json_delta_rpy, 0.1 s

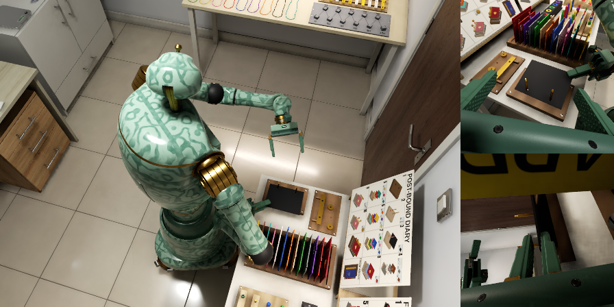R 269 -262 50, 98 -14 -17, -19 -16 -97, 12. L 433 -167 200, -38 -81 -45, -85 49 -18, 110. Base. Camera -187 -711 1521, 27 44 -86, 84 -55 -2

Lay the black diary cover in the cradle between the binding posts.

{"right": {"position": {"x": -6.6, "y": -1.1, "z": 2.3}, "rotation": {"roll": -0.3, "pitch": -0.1, "yaw": 0.3}}}
